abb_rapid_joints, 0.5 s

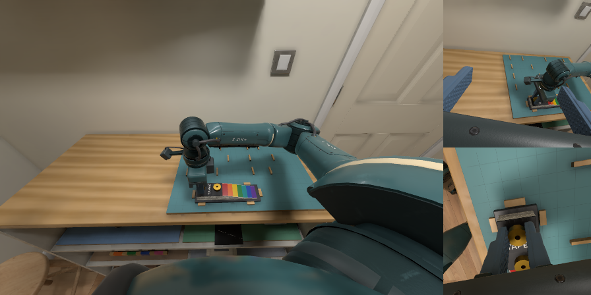R joints 68 40 -71 119 -104 101 10, 383 -131 63, 1 1 -100, 91 -42 1, 21. L joints 77 47 -13 136 -88 91 38, 345 134 422, 63 -66 -41, -72 -70 3, 110. Torso joints 378. Base. Head -31 40. Camera 103 -43 466, 66 -39 -64, -51 -86 0
T_ROB_R: MoveAbsJ [67.5,39.7,-70.9,118.8,-103.7,101.3,9.8], vmax, fine, tool0;
T_ROB_R: g_MoveTo 21.3;
T_ROB_L: MoveAbsJ [76.5,47.2,-12.7,136.1,-88.3,90.9,37.9], vmax, fine, tool0;
T_ROB_L: g_MoveTo 110.0;
Set_torso [378.4];
Set_base [0.0,0.0,0.0];
Set_head [-30.8,40.0];

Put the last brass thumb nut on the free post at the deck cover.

T_ROB_R: MoveAbsJ [67.1,40.0,-70.4,119.3,-103.9,101.8,75.5], vmax, fine, tool0;
T_ROB_R: g_MoveTo 9.2;
T_ROB_L: MoveAbsJ [76.4,47.3,-12.5,136.5,-88.2,90.9,38.0], vmax, fine, tool0;
Set_torso [379.4];
Set_base [-0.1,0.1,0.0];
Set_head [-30.6,40.0];
